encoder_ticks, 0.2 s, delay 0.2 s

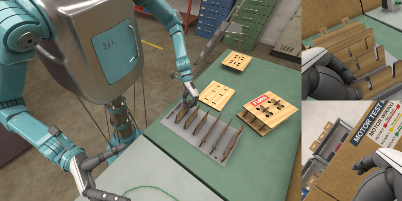R joints -35 24 13 122 22 6 102, 382 -329 1227, 76 63 16, 65 -76 -4, 96, tips 15 -12 123, 21 106 124, 4 106 125. L joints 26 49 -71 98 20 -26 68, 381 163 954, -7 -38 -92, -99 17 0, 1, tips 15 -40 125, 21 -56 125, 3 -56 126. Torso joints 553. Base. Camera 500 -379 1587, -36 56 -74, 85 52 -2
1655,2318,2199,3440,2301,2121,3210,96,15,-12,123,21,106,124,4,106,125,2347,2606,1243,3167,2280,1748,2818,1,15,-40,125,21,-56,125,3,-56,126,553,0,0,2048

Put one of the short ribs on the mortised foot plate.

1655,2318,2199,3440,2301,2121,3210,96,15,-12,123,21,106,124,4,106,125,2364,2639,1251,3237,2303,1703,2820,0,17,-56,119,20,-46,122,4,-50,123,553,0,0,2048
